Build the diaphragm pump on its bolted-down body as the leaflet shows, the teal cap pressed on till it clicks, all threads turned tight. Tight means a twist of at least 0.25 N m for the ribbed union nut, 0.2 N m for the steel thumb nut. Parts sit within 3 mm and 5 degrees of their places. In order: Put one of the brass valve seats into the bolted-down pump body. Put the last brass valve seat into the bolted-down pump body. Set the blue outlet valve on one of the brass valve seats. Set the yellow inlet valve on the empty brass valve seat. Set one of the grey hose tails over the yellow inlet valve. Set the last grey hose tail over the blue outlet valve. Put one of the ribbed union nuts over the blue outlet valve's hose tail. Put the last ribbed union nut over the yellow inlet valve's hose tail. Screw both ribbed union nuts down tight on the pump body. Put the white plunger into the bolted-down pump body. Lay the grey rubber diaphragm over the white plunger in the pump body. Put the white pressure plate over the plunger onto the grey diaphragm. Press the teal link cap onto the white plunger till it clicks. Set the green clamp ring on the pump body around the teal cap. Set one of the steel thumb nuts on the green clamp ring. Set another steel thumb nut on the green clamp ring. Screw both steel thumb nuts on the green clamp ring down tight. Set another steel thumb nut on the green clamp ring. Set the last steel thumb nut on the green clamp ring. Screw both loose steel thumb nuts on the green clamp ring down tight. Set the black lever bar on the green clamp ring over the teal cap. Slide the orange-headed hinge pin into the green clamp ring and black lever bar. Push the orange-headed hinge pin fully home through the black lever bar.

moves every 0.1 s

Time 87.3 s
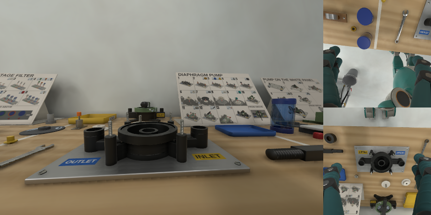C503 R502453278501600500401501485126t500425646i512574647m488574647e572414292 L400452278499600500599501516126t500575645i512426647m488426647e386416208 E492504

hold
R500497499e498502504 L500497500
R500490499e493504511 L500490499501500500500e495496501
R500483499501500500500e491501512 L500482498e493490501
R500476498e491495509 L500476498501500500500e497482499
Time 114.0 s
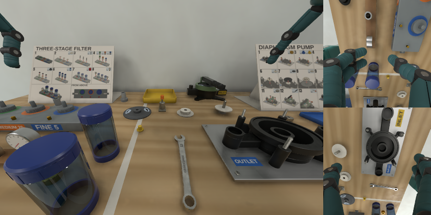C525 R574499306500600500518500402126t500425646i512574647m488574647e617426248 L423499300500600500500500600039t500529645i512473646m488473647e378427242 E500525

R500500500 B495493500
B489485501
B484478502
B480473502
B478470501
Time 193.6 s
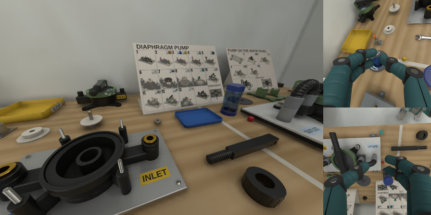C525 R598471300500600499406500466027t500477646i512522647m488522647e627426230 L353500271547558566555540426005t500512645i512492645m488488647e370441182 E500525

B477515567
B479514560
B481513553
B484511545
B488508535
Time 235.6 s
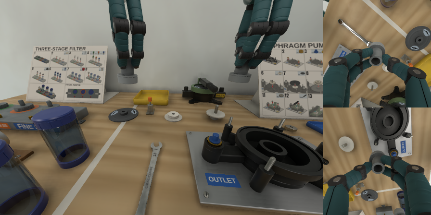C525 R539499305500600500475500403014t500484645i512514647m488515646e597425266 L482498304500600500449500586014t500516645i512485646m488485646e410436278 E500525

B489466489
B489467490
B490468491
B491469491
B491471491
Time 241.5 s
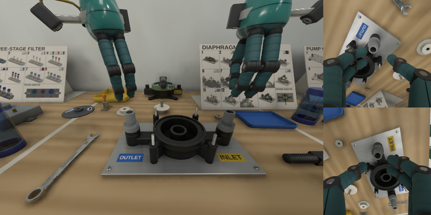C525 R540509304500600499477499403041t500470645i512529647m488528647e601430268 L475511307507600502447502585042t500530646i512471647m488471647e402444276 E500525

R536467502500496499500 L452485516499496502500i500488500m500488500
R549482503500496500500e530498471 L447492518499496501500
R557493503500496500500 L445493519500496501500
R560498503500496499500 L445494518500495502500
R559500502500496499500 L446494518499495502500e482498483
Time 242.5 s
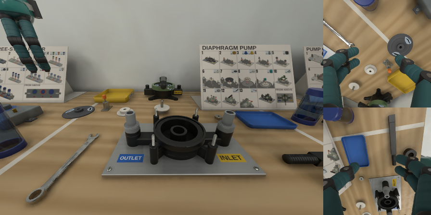C525 R599499307500600500492500400065t500458645i512541647m488541646e627436239 L415502325503600501433501574065t500542645i512459647m488459647e381444258 E500525

R558499502500496499500 L451495517500496502500
R556499502500496499500 L459495514500497502500
R553499502500496499500 L469496510500497502500
R543499502 L484498505
R532500502501498500500 L495500502
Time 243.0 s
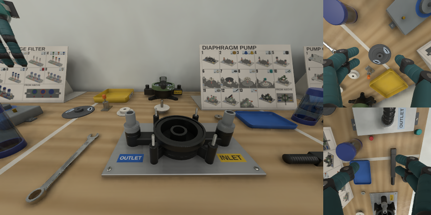C525 R628499308500600500499500400065t500458645i512541647m488541646e630439234 L396499331501600500429501570065t500542645i512459647m488459647e381445258 E500525

R518500501
hold
R500500500500500499500
hold
hold
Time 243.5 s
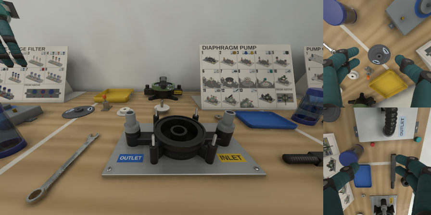C525 R632499308500600501500501400065t500458645i512541647m488541646e631439234 L395500331500600500429500570065t500542645i512459647m488459647e381445258 E500525

B500499500
B500498501
B499496501
B499495502
B498493502
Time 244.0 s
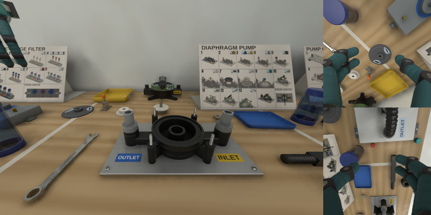C525 R632499308500600501500501400065t500458645i512541647m488541646e631439234 L395500331500600500429500570065t500542645i512459647m488459647e381445258 E500525

B498491502
R500500500 B498490503
B498489504
B497487504
B497486504
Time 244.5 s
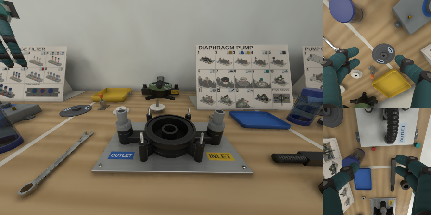C525 R632499309501600500500500400065t500458645i512541647m488541646e630439234 L395500331500600500429500570065t500542645i512459647m488459647e381445258 E500525

B497484505
B496483505
B496481505
B496480506
B496479507
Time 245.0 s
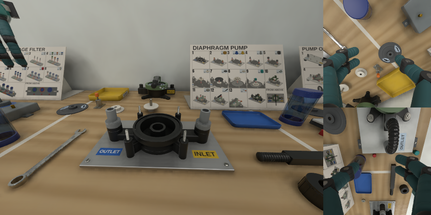C525 R632499309500600501500501400065t500458645i512541647m488541646e629439234 L395500331500600500429500570065t500542645i512459647m488459647e380445259 E500525

B495478507
B495476507
B495475507
B494474508
B494472508
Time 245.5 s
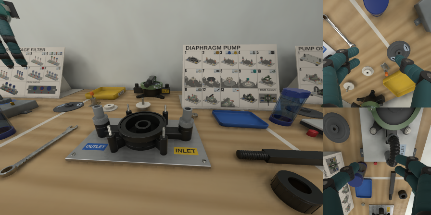C525 R632499309500600500500500400065t500458645i512541647m488541646e629439234 L395500331500600500429500570065t500542645i512459647m488459647e380445259 E500525

B494471509
B494470509
B494469509
B493468510
B493468510
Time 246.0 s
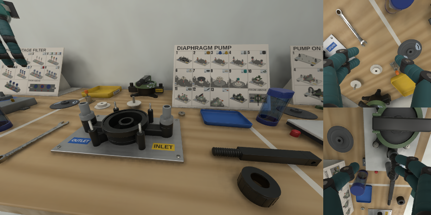C525 R632499309500600500500500400065t500458645i512541647m488541646e629439234 L395500331500600500429500570065t500542645i512459647m488459647e380445259 E500525

B493467510
B493466510
B493464511
B493464511
B492463511
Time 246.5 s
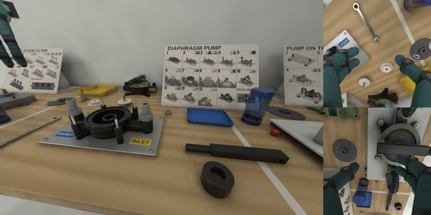C525 R632499309500600501500501400065t500458645i512541647m488541646e628439234 L395500331500600500429500570065t500542645i512459647m488459647e379445259 E500525

B492463511
B492462511
B492461512
B492461512
B492461512
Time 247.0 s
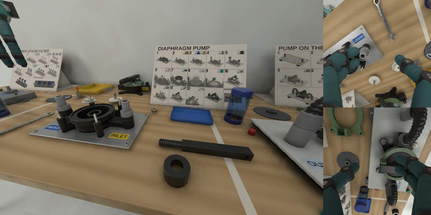C525 R632499309500600501500501400065t500458645i512541647m488541646e628439234 L395500331500600500429500570065t500542645i512459647m488459647e379445259 E500525

B492460512
B492460512
B492460512
B492460512
B492459512
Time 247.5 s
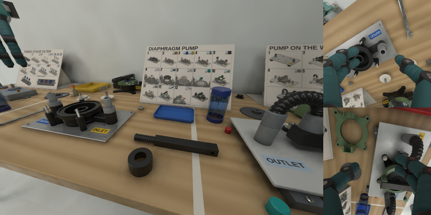C525 R632499309500600501500501400065t500458645i512541647m488541646e628439234 L395500331500600500429500570065t500542645i512459647m488459647e379445259 E500525

B492459512
B492459512
B491460512
B491460513
B492460513
